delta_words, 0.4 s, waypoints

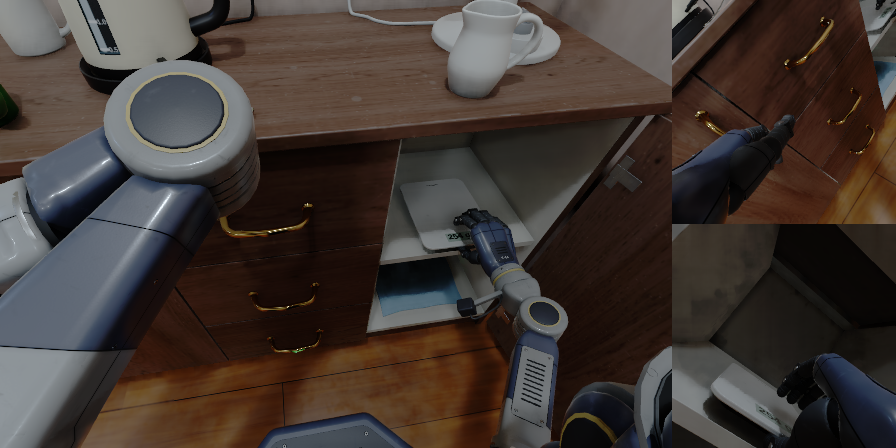R 272 558 445, -12 67 73, -11 -74 66, 41, tips 15 19 124, 21 75 125, 4 75 125, -13 75 122, -27 78 109. L -313 384 145, 0 100 0, -23 0 -97, 0, tips 64 -95 80, 23 -81 105, 5 -84 111, -13 -79 106, -32 -69 91. Camera 1029, 0 76 65, 100 0 0

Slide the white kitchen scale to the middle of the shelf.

R left 8 down 1 away 50 tipaway 0 close 15t500505500r500499500l500500500 L right 0t500500500i500501500m500500500r500499501l500500500
